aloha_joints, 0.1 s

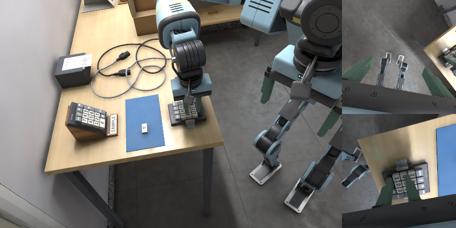R joints -35 122 60 124 95 -75 7, 432 -270 58, 0 0 -100, 82 -58 0, 26. L joints 150 15 -88 96 -63 96 -97, 432 13 271, 0 0 -100, 0 -100 0, 110. Torso joints 327. Base. Camera 787 105 663, -37 -52 -77, -73 68 -10
[2.613, 0.268, -1.528, 1.681, -1.093, 1.680, -1.691, 1.00, -0.603, 2.137, 1.047, 2.157, 1.654, -1.307, 0.129, 0.24, 0.327, 0.000, 0.000, 0.000]

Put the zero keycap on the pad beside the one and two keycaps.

[2.613, 0.268, -1.529, 1.681, -1.093, 1.680, -1.691, 1.00, -0.609, 2.157, 1.038, 1.962, 1.701, -1.310, -0.036, 0.24, 0.327, 0.000, 0.000, -0.001]
